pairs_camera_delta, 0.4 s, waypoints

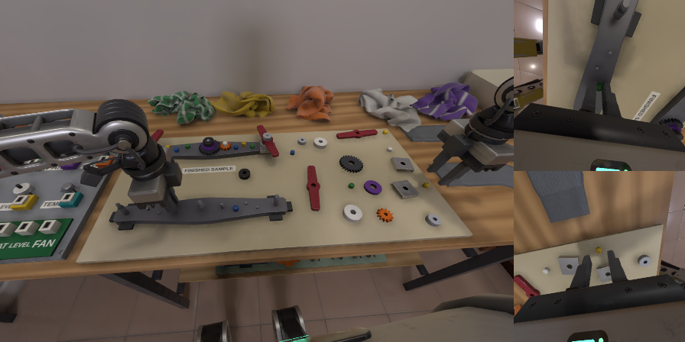R 442 8 474, 0 65 76, 9 76 -65, 30. L -191 73 439, 0 65 76, -13 -75 65, 12. Base. Head -10 49. Camera 1269, 0 -65 -76

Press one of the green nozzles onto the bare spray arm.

R: position x=+0 y=+0 z=+1 rotation rx=-0.1 ry=+0.0 rz=+0.0 | L: position x=+0 y=+10 z=+11 rotation rx=+0.2 ry=+2.2 rz=+2.9 grip=-12 | base forward=+0 left=+0 turn_left=+0.0 | head pan=+0.1 tilt=+0.0
